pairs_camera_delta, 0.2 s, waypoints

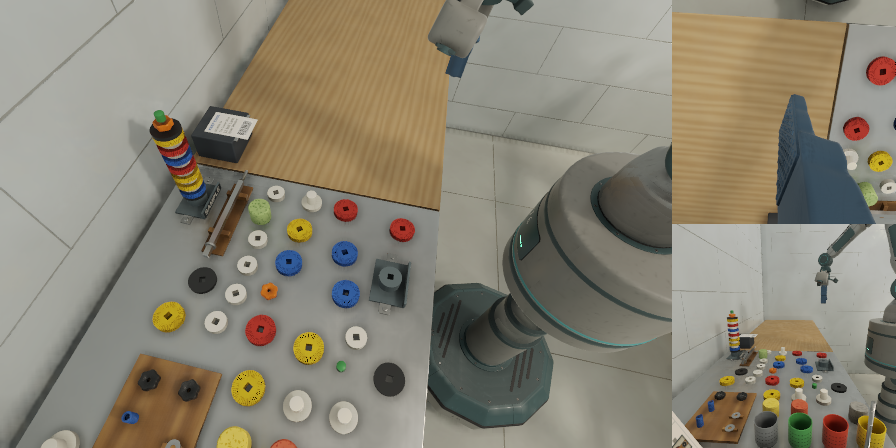R 238 -309 713, -4 55 83, -44 74 -51, 90. Camera 714, 4 -55 -83

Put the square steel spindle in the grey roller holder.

position x=+0 y=+11 z=+15
